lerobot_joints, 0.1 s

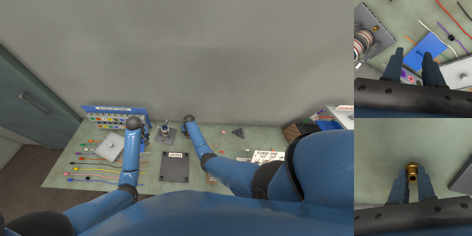R joints -4 18 66 0 -79 3, 564 -179 28, 10 0 -99, -2 100 0, 20. L joints -12 9 109 0 -113 28, 481 134 189, 9 -1 -100, -28 96 -4, 36. Torso joints 785. Base. Camera 103 -14 902, 58 -11 -81, -19 -98 0
{"right_j1.pos": -4.4, "right_j2.pos": 18.4, "right_j3.pos": 66.2, "right_j4.pos": -0.3, "right_j5.pos": -78.5, "right_j6.pos": 3.3, "right_grip.pos": 21, "left_j1.pos": -11.6, "left_j2.pos": 8.6, "left_j3.pos": 109.2, "left_j4.pos": -0.2, "left_j5.pos": -112.6, "left_j6.pos": 27.9, "left_grip.pos": 39, "t1.pos": 785.4, "forward.pos": 0.0, "left.pos": 0.0, "turn_left.pos": 0.0}

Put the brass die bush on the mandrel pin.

{"right_j1.pos": -4.5, "right_j2.pos": 18.2, "right_j3.pos": 67.1, "right_j4.pos": -0.3, "right_j5.pos": -79.3, "right_j6.pos": 3.4, "right_grip.pos": 10, "left_j1.pos": -11.6, "left_j2.pos": 8.6, "left_j3.pos": 109.2, "left_j4.pos": -0.2, "left_j5.pos": -112.6, "left_j6.pos": 27.9, "left_grip.pos": 39, "t1.pos": 785.4, "forward.pos": -0.1, "left.pos": 0.0, "turn_left.pos": 0.0}
